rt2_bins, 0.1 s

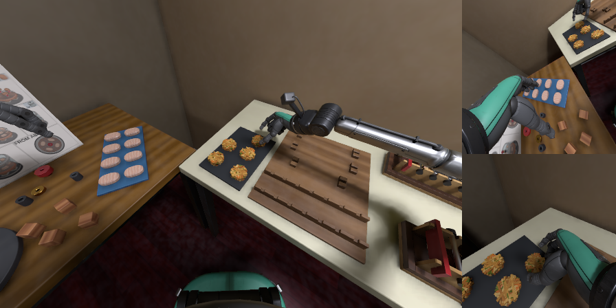R 573 -132 56, 10 58 -81, 99 -16 1, 44, tips 15 6 124, 15 88 125, 6 43 74, -10 40 66, -21 39 59. L 347 395 221, 0 0 -100, -90 43 0, 96, tips 15 12 123, 21 -106 124, 4 -106 125, -13 -107 122, -28 -104 102. Base. Camera 144 -3 423, 67 -2 -74, -3 -100 0

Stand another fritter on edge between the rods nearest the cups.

0 128 128 128 128 128 128 137 128 128 128 128 128 128 128 128 128 128 128 128 128 128 128 128 128 128 128 128 128 0 128 128 128 128 128 128 128 128 128 128 128 128 128 128 128 128 128 128
